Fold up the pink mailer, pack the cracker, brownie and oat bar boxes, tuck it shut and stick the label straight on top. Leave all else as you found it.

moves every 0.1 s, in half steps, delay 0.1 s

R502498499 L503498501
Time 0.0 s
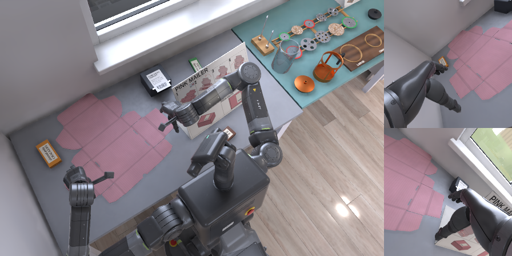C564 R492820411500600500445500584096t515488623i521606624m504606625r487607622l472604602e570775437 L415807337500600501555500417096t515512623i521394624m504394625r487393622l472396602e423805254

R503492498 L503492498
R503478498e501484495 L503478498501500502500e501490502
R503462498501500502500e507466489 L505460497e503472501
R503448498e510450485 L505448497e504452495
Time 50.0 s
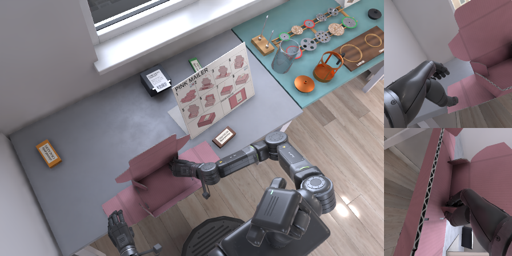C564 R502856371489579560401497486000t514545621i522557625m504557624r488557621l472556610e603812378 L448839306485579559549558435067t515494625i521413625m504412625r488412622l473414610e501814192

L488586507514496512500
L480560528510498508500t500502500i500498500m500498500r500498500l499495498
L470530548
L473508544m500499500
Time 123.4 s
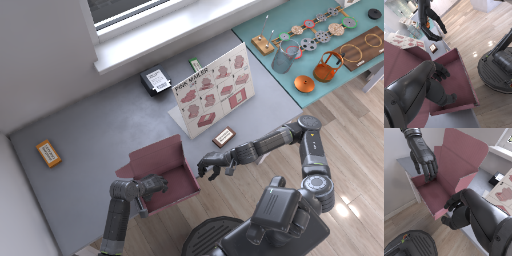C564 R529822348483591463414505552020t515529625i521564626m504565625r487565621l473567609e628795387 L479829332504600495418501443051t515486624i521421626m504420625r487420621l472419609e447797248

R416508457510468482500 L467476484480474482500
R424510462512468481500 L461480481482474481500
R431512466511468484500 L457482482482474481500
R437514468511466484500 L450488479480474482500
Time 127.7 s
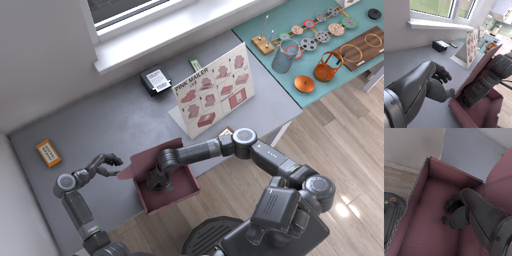C564 R485855347534594496407533484018t515529625i521562625m504562625r488565622l473567609e566794372 L443816355580560502500503400024t515472624i521433626m504433625r487432621l473430609e447794267

Ri501511502m499514504 L516502488501490490500t500511500i500494500m500494500r500494500l500494500
Rr500502500 L520502490500490493500t501507500i500498500m500499500r500498500l500498500
Ri501512503m499515505 L524502493502488492500t502513500i500493500m500493500r500493500l500493500
L527502495502488492500t503511500
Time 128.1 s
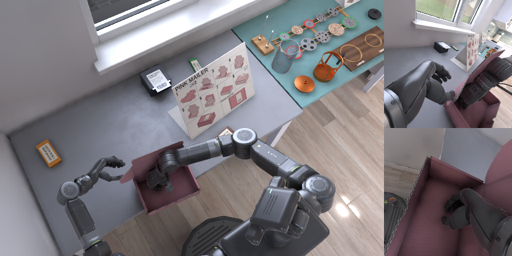C564 R485856347534594496407533484018t515529625i521562625m504562624r488564622l473567609e566794372 L445817353583555509508504400035t513478624i521428626m504428626r487428621l473426609e447798260

Rm500516505 L535504496503490489500t503510501
Ri502513503 L540506497503492486500t503507501
Rm500516504 L543508505504494484500t504505501
Ri502514502m500517504 L539508511504496484500t503503501
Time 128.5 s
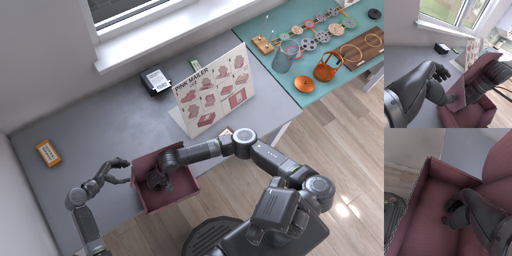C564 R485855347534594496407533484018t515529625i521562625m504562625r488565622l473567609e566794372 L451817352586549516515505401048t514487624i521423626m504423626r487423621l473421609e449801252

Rr500499500 L537510520504498484500t502500500
L533510524505498485500t501498500i500503500m500502500r500502500l500502500
L526508524505498488500t499494500
Ri502514503m499516505 L521508520502498492500t498495500r500505500l500505500
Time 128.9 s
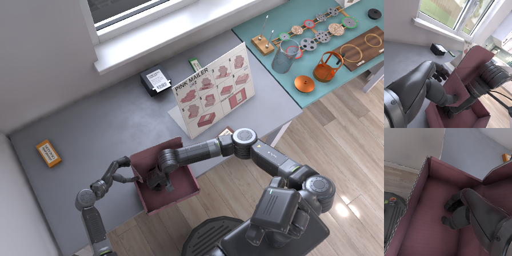C564 R485855347535594496407534483019t515529625i521563625m504564624r488565622l472567609e566793372 L459818355590538519517506402050t517489625i521424626m504424626r487423621l473421609e452806252

Rm499517505 L514506515t499492499i500503499m500501499r500506500l500506500
Ri502515502l501500500 L511504514501498497500t499491499i500505499m500503499r500506500
L508502514i500505499r500505500l500505500
Ri501515502 L507502512502500499500t499494500i500504500m500503500r500504500
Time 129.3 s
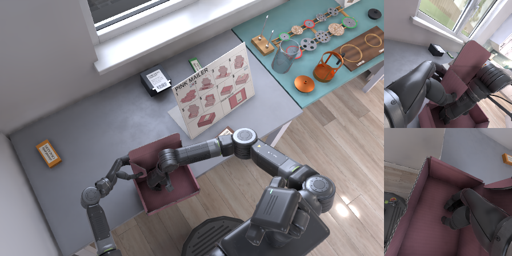C564 R485855347535594496407534484020t515529625i521563625m504564625r488565622l472567609e566793372 L462820358592534520519507402040t516482624i521429625m504426625r487430621l473428609e453809255

L506502510t499495500i500503500m500503500r500503500l500504500
Rm498517505l499500500 L507502508i500503500m500503500r500503500l500503500
L504502507501500497500t500495499i500503499m500504500r500503500l500504500
L504502507t500495499i500503500r500503500
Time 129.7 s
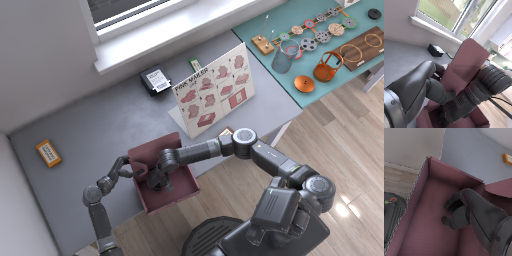C564 R485855347535594496407534483020t515529625i521564625m504564625r488565622l473567609e566793372 L463820360592534520518507402031t516478624i521433625m504430625r487434621l473432609e454809256

L503502505t500494499i500503500m500503500r500503500l500503500
Lt500493499i500504500m500503500
Lt500492499i500505499m500503500r500502500l500502500
Rm499517506 Lt500492499i500506499m500503500r500502500l499502500
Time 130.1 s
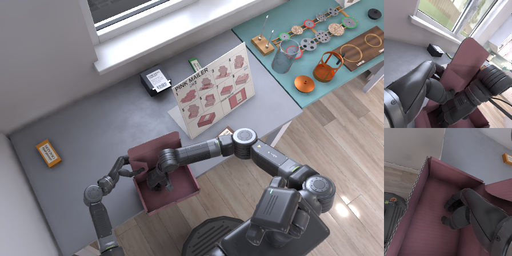C564 R485855347535594496407534483020t515529625i521564625m504564625r488565622l472567609e566793372 L464820360592532520518507402023t516473623i521436625m504434625r487438621l473436609e454810257

Lt500491498i500507498m500504499r500503500l499503500
Lt501490497i500507498m500504499r500503500l500503500
Rm500517505 Lt501490497i499508498m500504499r500503500l500503500
Lt501491498i499508498m500503500
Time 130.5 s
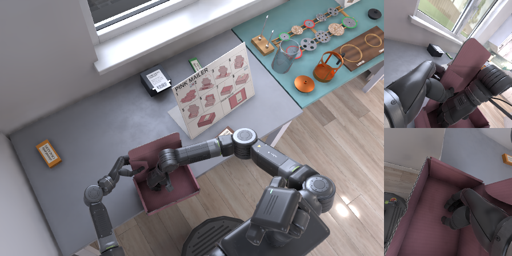C564 R485855347535594496407533483020t515529625i521565625m504564625r488565622l472567609e566793372 L464820360592532520518508402013t516468623i521440624m504439624r487441621l472439609e454810256

Rm500518505 Lt500492498i499508498m500503500r500502500l500502500
Ri500513502 Lt500492498i500508498m500503500r500502500l500502500
Li500509498r500503500l500503500
Lt501491498m500502500
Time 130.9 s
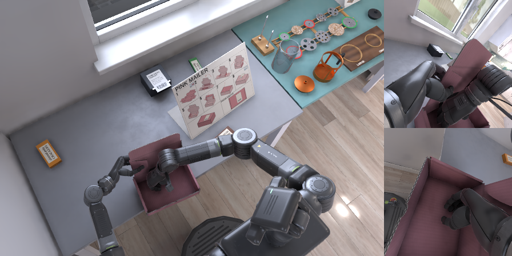C564 R485855347535594496407533483020t515529625i521565625m504564625r488565622l472567609e566793372 L464820360592532520519508402007t516464622i520442624m504442624r487443621l472441609e454810256

L498502504t501490497i500509497m500502500r500503500l500503500
Ri500512503 Lt501486495i499511496m500503499
Lt501483494i499513495m500503499
Ri500512502 Lt501482493i499514495
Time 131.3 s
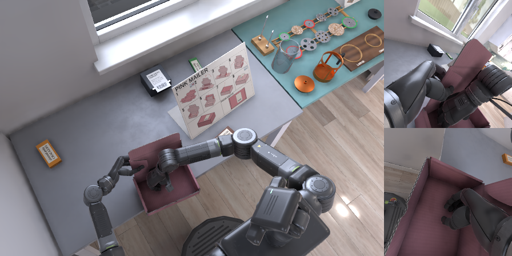C564 R485855347535594496407533483020t515529625i521565626m504564626r488565622l472567609e566793372 L463820361592532520519508402005t516464623i521443625m504446623r487447622l472445609e454810257

Lt501480492i499516494m500504499r500501500l500501500
Lt501479491i499518493m500505498r500502500l500502500
R507516500m500518504 Lt501477491i499519492m500506498
R507510500i500512501 Lt501476490i500519492r500502500l500502500
R500506504501500497500 L495502503500498500500t502474489i501520492m501506498
R492506510502496499500m500516504 L485502506500496500500t502473488i501521491m501507497r500502500l500502500
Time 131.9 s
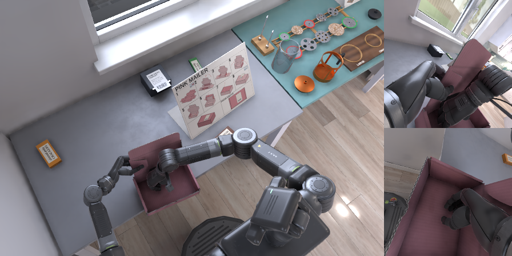C564 R485855347535594496407534484023t515529625i521567626m504566626r488565622l472567609e566793372 L463820361592532520519508402003t516463623i520444625m504447624r487449622l473448609e454810257

R481508516504494500500i500508501 L474502511500494500500
R473508521507492500500i500505501m499513504 L466502513500492500500t501471487i502523490m500508496
R469510526508492502500i500504501m499512503 L463500515500492500500
R468510528509492504500i500503501m499511503 L460500519500490500500t501469485i500524489
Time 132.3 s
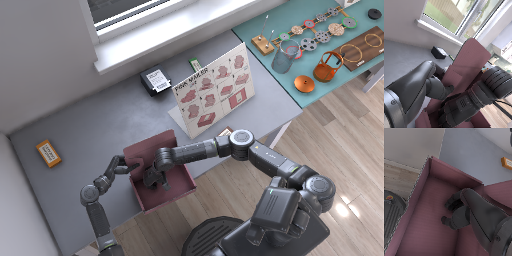C564 R480854350534594501408534480025t515529625i521570626m504569627r488565622l472567609e562792370 L458821363591532525524508403002t518463623i520444626m504447624r487451622l473449609e454810258

R468508528510492501500i500502501m499510503 L460498519500490500500e492486518
R470508527510492501500i500501500m499509502 L462498518500490500500t500468483i498524488
R472508524510492501500i500501500m499507502 L464498514500492500500
R477508520508492502500i500501500 L470498513500494500500
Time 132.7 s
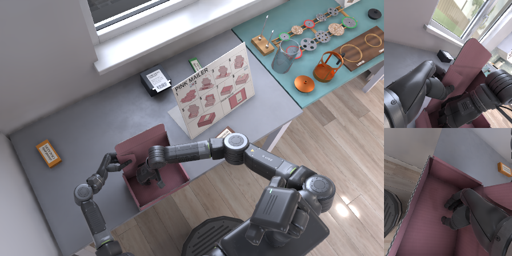C564 R473855355532594508408533477024t515529625i521568626m504569627r488565622l472567609e556790365 L450821366590532531530507405002t518463623i521444626m504448624r487451622l473449609e453807262

R486508515i500501500m499506502 L479498508500496500500t499468484
Ri500501500m500505502
R503506505502500499500i500501500m500504502
Ri500500501m500504501
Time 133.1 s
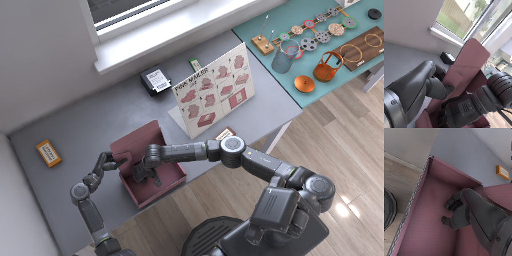C564 R469855357530595512409532474023t515529625i521566626m504568627r488565622l472567609e553789361 L446821368589532533533507406002t518463623i521444626m504448624r487451622l473449609e453807264

Ri500500501m500504501
Ri500499500m500503501
Rm500502501 Lt498468484i498525488
Rm499501501 Lt498476490i499519492m501505498
Rm499501501 L502498499499500503500t499491497i499507498m500502499
Rm499500501 L502496496t500500499i499500500m500499500
L501496495498500501500t500501500i499499500m500498500r500498500l500498500
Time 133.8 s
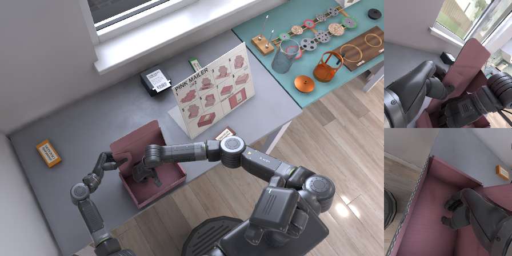C564 R469855357530595512409532474022t515529625i521564625m504567626r488565622l472567609e553789361 L446821368589532533533507406003t518464624i521444626m504448624r487451622l473449609e453807264

Rm500501500 L500496493498500501500t500499500m500500499r500499500l500499500
Rm501500500 L497494490497498502500t500499500m500499500r500498500l500498500
Ri499501500 L496494489t499501499i500497499m500497500r500496500l500496500
L493494488t498508499i500488499m500490500r500487500l500489500
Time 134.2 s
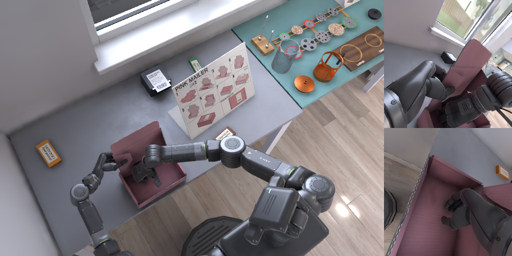C564 R469855357530595512409532475021t515529625i521564625m504566626r488565622l472567609e553789361 L445820367588534533533506406008t519467624i520441627m504446624r487450622l473448609e452806262

L493494488498500501500t497502499i501496498m500493500r500492500l500491500
Rm500499500 L492494486497500502500t497506500i501494499m500491501r500489500l500489500
Ri500502501 L491492485496502505500t497504500i500499500r500492500l500492500
L483490480493506511500t497510500i500493500m500491501r500490500l500490500
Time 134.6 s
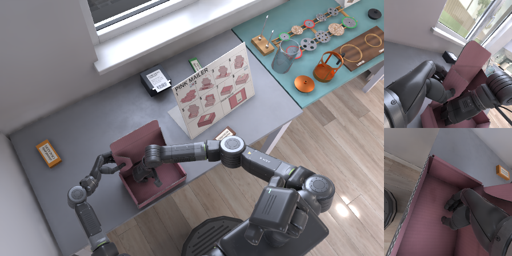C564 R469855357530594512409533475020t515529625i520563625m504565626r488565622l472567609e553789361 L443820364588535533534505406022t516473624i521434625m504437624r487439621l473437609e452805260

R507498500i500503501 L478488476491508517500t498506500i500498500m500496500r500495500l500495500
R510474494i501503501 L469488472491508520500t500506500i500494500m500493500r500493500l500492500
R517448485500502500500 L461488470489508521500t501500500i500497500m500496500l500495500
R522424478491510505500i501500500e528474544 L448488463488502526500t501502500i500495500m500495500r500494500l500494500
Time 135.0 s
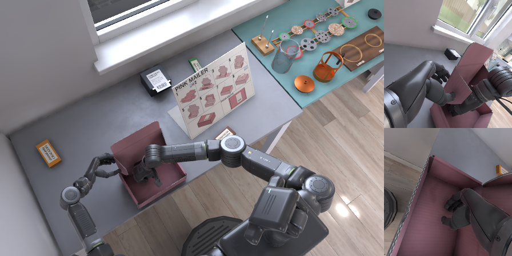C564 R470854357531594512409533475021t515529625i521565626m504565626r488565622l472567609e554788362 L438819359585545527529502404037t514481624i521429625m504429625r487429622l473427609e449800259

R529420474483516510500i500499500e540468555 L440490461485494530500
R536418471476522514500e553468562 L443496459484482528500
R543424470474524515500e560480558 L450500462487472524500t500502500i500497500m500497500r500497500l500497500
R549432473474526515500 L455506464489466521500t500503500i500497500m500497500r500497500
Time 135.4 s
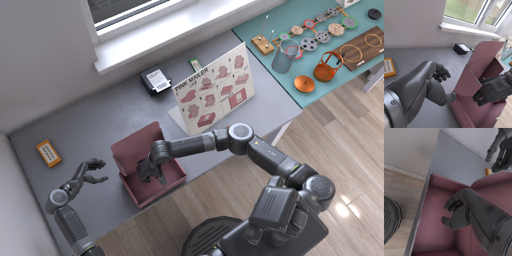C564 R475839351525597500405525481021t515529625i521565626m504565626r488565622l472567609e562783373 L426818352574562525533498406044t515483624i521424625m504424625r487424622l473421609e445793255

R558442477476528514500 L456508466491464520500
R576456490482528513500 L461508470491466520500
R596466506489528509500 L465508472488466519500t501502500i500497500m500497500r500497500l499497500
R607474520492526507500 L470506476488464519500t501503500
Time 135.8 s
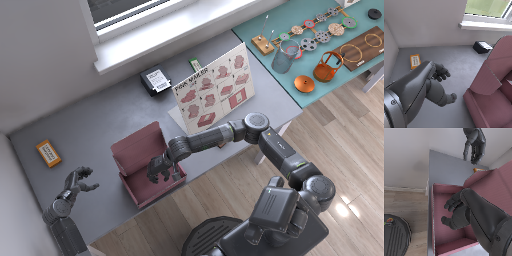C564 R486827346513597482401513497021t515529625i521565626m504565626r488565622l472567609e578783384 L416820345557574536555498416049t514486624i521421625m504421625r487421622l473419609e444790242

R609480531491524505500 L473508479490464518500
R604486543494522501500e614496528 L478508483489464513500l500499500
R600488555495518499500t500499500i500501500m500502500r500502500l500502500 L479510484486462508500t500502500i500498500m500498500r500498500l500498500
R594488560497514495500t500498500 L481508488486462504500t500503500i500497500m500496500r500497500l500497500
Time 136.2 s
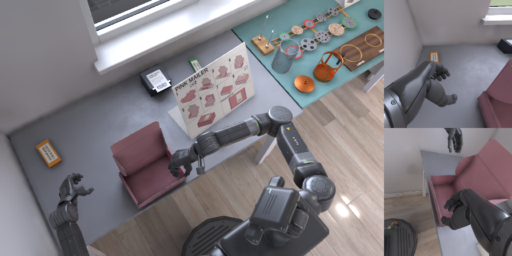C564 R504823351505597476401508512021t515529625i521565626m504565626r488565622l472567609e601784392 L410822341540582541572499431054t515488624i521419625m504419625r487418622l472416609e444785234

R592490564498512492500r500502500 L480510491486462504500
R591490567499512491500 L480510493486460504500
R592492569497510490500i500501500r500501500l500501500 L481510495485460502500t500502500i500498500r500498500l500499500e495500519
R593492566497510490500t500497499i500503499m500503499r500503500l500503500 L480512498485460502500t500503500i500496500m500497500r500496500l501500500
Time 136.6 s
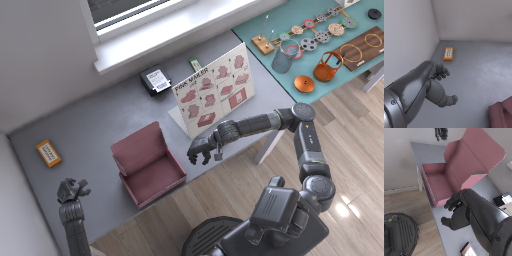C564 R525821365506596473404512523024t515527625i521566626m504567626r488567622l472569609e622781393 L404825339525588541589495456060t515491624i521416625m504415625r487415621l472413609e444784234

R594492565497510490500e590472484 L481510500485460502500i500497500
R595490558497510490500t500498500 L482510501486462504500l501500500
R599490553497510490500m500501500 L480510502486462504500t500502500i500499500l500497500
R603492544495508491500 L481512504485462502500t500504500i500497500m501497500r500497500l499495499
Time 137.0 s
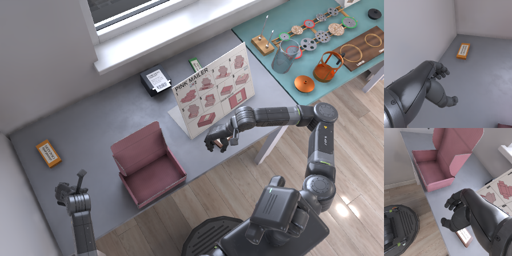C564 R541820376509595471406518529029t514525624i521568625m504569625r488570622l472571609e640776390 L400828338515591538598493479065t515493624i521413625m503413625r487412622l473413609e443785240

R603492536495508491500 L482512506485460502500
R605492528494508490500 L485512509485460502500l500498499
R607492520494508490500 L484512512486462504500i500499500m500499500
R610492514495508491500 L485512514486462504500t500503500i500496500m500496500r500497500l500497499
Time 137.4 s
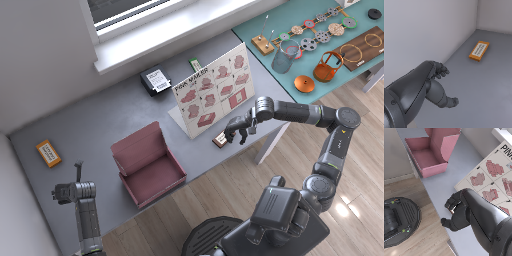C564 R565818386514593467410526535030t514524624i521569625m504569625r488570622l472572609e658771382 L395831339503595530599494511072t515497624i521410625m504410625r487409622l472408608e443788252

R610494509495508491500 L485512514486462504500t500501500i500498500m500499500r500499500l499496499
R609494503495508491500 L487512517485462502500t500504500i500496500m500496500r500496500l499494498
R608494498495508491500 L489512516487464501500
R611494495495508491500 L493508511492476502500
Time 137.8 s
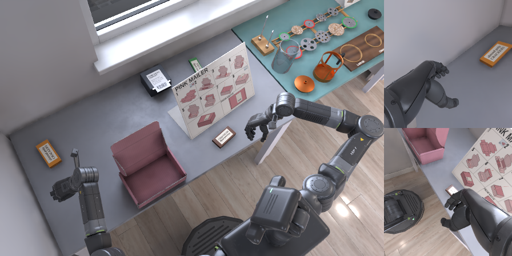C564 R587817388517591462414532539030t514525624i521569625m504569625r488570622l472572609e673765370 L391834342494598520593498537077t515499624i521407625m504407625r487407622l472406607e445790267

R603494493495506491500 L498502504497490502500
R568494492497504495500
hold
hold
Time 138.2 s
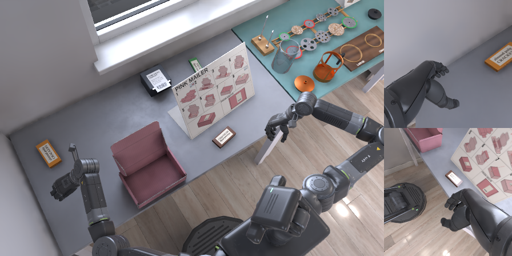C564 R607816387519589459417537542030t514524624i521569625m504569625r488570622l472572609e683759357 L390835344491598515588500547081t515501624i521405625m504405625r487405622l472404607e447790274

hold
hold
B503500500
L501498497 B511500500
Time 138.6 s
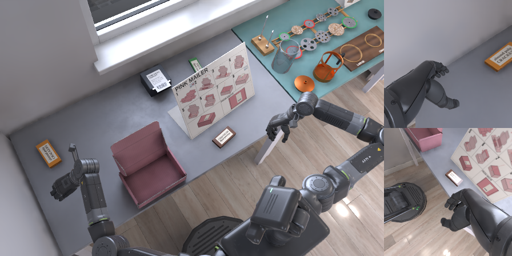C564 R607816387520589459417538542030t514524624i521569625m504569625r488570622l472572609e684759357 L390835344492598515588500547081t515501624i521405625m504405625r487405622l472404607e447790274

B524500500
B536500500
B546500501
B554500501
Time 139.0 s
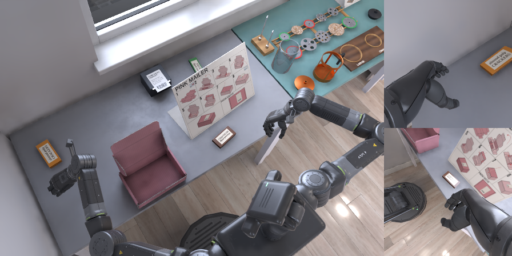C564 R602816394519589459417537542030t514524624i521569625m504569625r488570622l472572609e678759365 L386835350491598516588500547081t515501624i521405625m504405625r487405622l472404607e442790282

B557500500
B559500500
B558500500
B553500500
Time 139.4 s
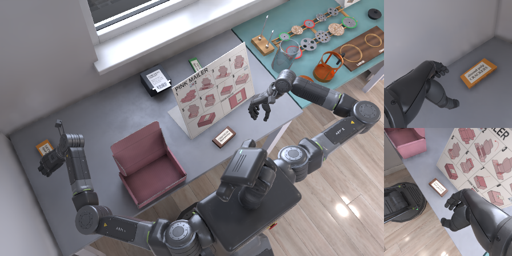C564 R588816415520589459417538542030t514524624i521569625m504569625r488570622l472572609e665759385 L372835371491598516588500547081t515501624i521405625m504405625r487405622l472404607e429790302

B546500500
B536500501
B525500501
B512500500
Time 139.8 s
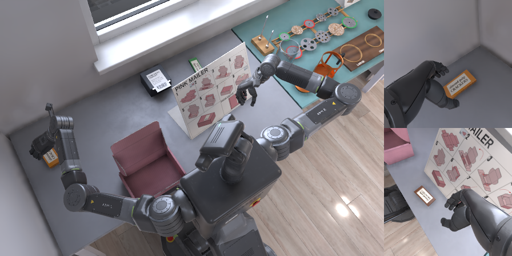C564 R577816432520589458417538541030t514524624i521569625m504569625r488570622l472572609e654759402 L360836389492599515588500547081t515501624i521405625m504405625r487405622l472404607e418790318

hold
hold
hold
hold
